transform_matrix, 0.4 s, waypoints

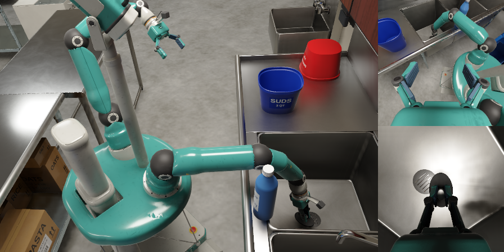R 500 -561 613, 3 -35 -94, -100 -10 1, 14. L 362 79 1262, 7 -78 -62, -99 -14 7, 96. Camera -282 -862 1902, 42 60 -68, 76 -65 -10
right matrix: 0.092 -0.995 0.027 0.500 -0.934 -0.095 -0.345 -0.561 0.346 0.007 -0.938 0.613; gripper: 0.014
left matrix: 0.139 -0.988 0.071 0.362 -0.607 -0.141 -0.782 0.079 0.782 0.065 -0.619 1.262; gripper: 0.096

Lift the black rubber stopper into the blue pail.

right matrix: 0.278 -0.960 0.038 0.558 -0.888 -0.271 -0.372 -0.509 0.367 0.070 -0.927 0.750; gripper: 0.000
left matrix: 0.138 -0.988 0.072 0.362 -0.607 -0.142 -0.782 0.079 0.783 0.065 -0.619 1.262
